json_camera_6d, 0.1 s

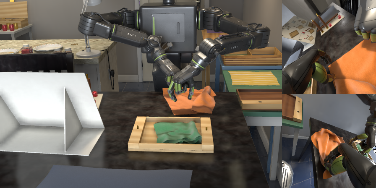R 147 -27 1590, 5 93 35, 70 22 -68, 0, tips 18 34 123, 24 46 124, 5 40 121, -10 43 56, -22 42 51. L 165 12 1399, 5 94 34, 100 -7 6, 44, tips 15 -17 124, 23 -76 125, 6 -76 126, -10 -40 66, -22 -39 59. Base. Camera 1482, -4 -94 -35
{"right": {"position": [0.147, -0.027, 1.590], "rotation": [0.707, -0.284, 0.647, 0.705, 0.216, -0.676], "gripper": 0.000, "thumb": [0.018, 0.034, 0.123], "index": [0.024, 0.046, 0.124], "middle": [0.005, 0.040, 0.121], "ring": [-0.010, 0.043, 0.056], "little": [-0.022, 0.042, 0.051]}, "left": {"position": [0.165, 0.012, 1.399], "rotation": [-0.082, -0.340, 0.937, 0.996, -0.071, 0.062], "gripper": 0.044, "thumb": [0.015, -0.017, 0.124], "index": [0.023, -0.076, 0.125], "middle": [0.006, -0.076, 0.126], "ring": [-0.010, -0.040, 0.066], "little": [-0.022, -0.039, 0.059]}, "base": [0.000, 0.000, 0.000]}

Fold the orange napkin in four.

{"right": {"position": [0.147, -0.027, 1.590], "rotation": [0.709, -0.284, 0.646, 0.704, 0.216, -0.677], "gripper": 0.000, "thumb": [0.019, 0.062, 0.110], "index": [0.018, 0.031, 0.117], "middle": [0.004, 0.031, 0.115], "ring": [-0.011, 0.042, 0.056], "little": [-0.021, 0.041, 0.051]}, "left": {"position": [0.165, 0.019, 1.401], "rotation": [-0.090, -0.334, 0.938, 0.995, -0.079, 0.068], "gripper": 0.044, "thumb": [0.015, -0.017, 0.124], "index": [0.023, -0.076, 0.125], "middle": [0.006, -0.076, 0.125], "ring": [-0.010, -0.040, 0.066], "little": [-0.021, -0.039, 0.059]}, "base": [0.000, 0.000, 0.000]}
